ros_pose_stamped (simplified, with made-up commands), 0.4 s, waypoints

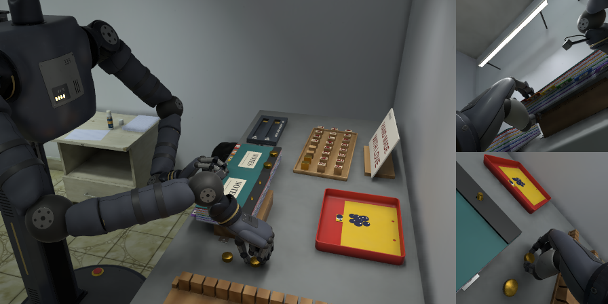R 664 -112 797, -1 0 -100, 96 28 -1, 8, tips 16 31 124, 15 65 125, 6 43 65, -10 41 57, -21 40 52. L 501 117 847, 98 3 -19, -19 -1 -98, 34, tips 16 -23 124, 24 -73 125, 6 -72 124, -10 -43 56, -22 -42 51. Base. Camera 854 -807 1433, -30 84 -45, 94 33 -2
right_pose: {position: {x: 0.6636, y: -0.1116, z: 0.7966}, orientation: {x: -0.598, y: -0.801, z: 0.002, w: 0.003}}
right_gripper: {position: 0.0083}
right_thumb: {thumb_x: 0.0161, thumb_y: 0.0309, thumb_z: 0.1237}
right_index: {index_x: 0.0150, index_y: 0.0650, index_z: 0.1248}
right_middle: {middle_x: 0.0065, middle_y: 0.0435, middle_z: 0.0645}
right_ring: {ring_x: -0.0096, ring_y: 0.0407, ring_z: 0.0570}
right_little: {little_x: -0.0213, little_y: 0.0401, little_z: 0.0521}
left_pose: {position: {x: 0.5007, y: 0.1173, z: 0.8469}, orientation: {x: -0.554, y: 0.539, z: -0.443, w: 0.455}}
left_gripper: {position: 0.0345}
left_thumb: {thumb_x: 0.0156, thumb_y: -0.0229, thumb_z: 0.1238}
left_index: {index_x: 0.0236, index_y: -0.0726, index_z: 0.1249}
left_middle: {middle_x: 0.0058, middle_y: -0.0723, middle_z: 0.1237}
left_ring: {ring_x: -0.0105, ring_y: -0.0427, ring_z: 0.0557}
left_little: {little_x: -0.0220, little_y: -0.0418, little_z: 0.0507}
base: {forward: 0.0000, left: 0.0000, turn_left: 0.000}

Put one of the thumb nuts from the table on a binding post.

right_pose: {position: {x: 0.6567, y: -0.1009, z: 0.8767}, orientation: {x: -0.508, y: -0.862, z: 0.000, w: 0.002}}
right_gripper: {position: 0.0000}
right_thumb: {thumb_x: 0.0168, thumb_y: 0.0459, thumb_z: 0.1197}
right_index: {index_x: 0.0172, index_y: 0.0492, index_z: 0.1200}
right_middle: {middle_x: 0.0065, middle_y: 0.0449, middle_z: 0.0626}
right_ring: {ring_x: -0.0104, ring_y: 0.0424, ring_z: 0.0560}
right_little: {little_x: -0.0214, little_y: 0.0415, little_z: 0.0510}
left_pose: {position: {x: 0.5020, y: 0.1165, z: 0.8472}, orientation: {x: -0.556, y: 0.540, z: -0.441, w: 0.452}}
left_gripper: {position: 0.0196}
left_thumb: {thumb_x: 0.0224, thumb_y: -0.0729, thumb_z: 0.0978}
left_index: {index_x: 0.0209, index_y: -0.0465, index_z: 0.1169}
left_middle: {middle_x: 0.0057, middle_y: -0.0504, middle_z: 0.1147}
left_ring: {ring_x: -0.0107, ring_y: -0.0429, ring_z: 0.0557}
left_little: {little_x: -0.0213, little_y: -0.0409, little_z: 0.0512}
base: {forward: -0.0001, left: 0.0000, turn_left: 0.000}
